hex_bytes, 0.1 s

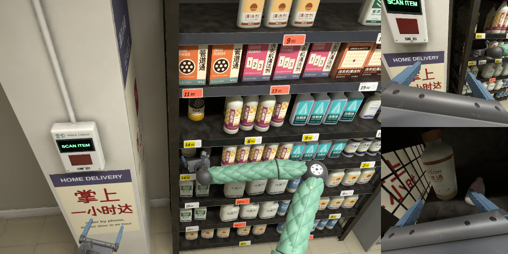R 44 1076 1064, -26 28 93, 96 0 27, 110. L -301 968 571, 10 7 99, 97 21 -11, 110. Camera 1141, 2 63 78, 100 -3 0

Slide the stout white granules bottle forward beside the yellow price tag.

807800830800800800000800800800800800800000
